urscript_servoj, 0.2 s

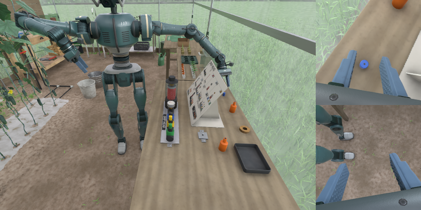R joints 123 59 -121 118 -57 64 -52, 381 -173 303, -6 43 -90, 99 16 1, 66. L joints 25 88 -79 47 5 36 -89, 322 765 88, 63 8 -77, 13 -99 0, 38. Torso joints 495. Base. Camera 1322 128 648, -82 10 -56, 13 99 -1
servoj([2.1447, 1.0377, -2.1151, 2.0600, -0.9889, 1.1125, -0.9159]) # right
rq_move(103) # right
servoj([0.4288, 1.5350, -1.3722, 0.8275, 0.0915, 0.6314, -1.5448]) # left
rq_move(167) # left
set_torso([0.495])
set_base([0.000, 0.000, 0.0000])

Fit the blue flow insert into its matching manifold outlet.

servoj([2.1449, 1.0388, -2.1154, 2.0608, -0.9896, 1.1126, -0.9161]) # right
servoj([0.3845, 1.5107, -1.3783, 0.8507, 0.2536, 0.5431, -1.6228]) # left
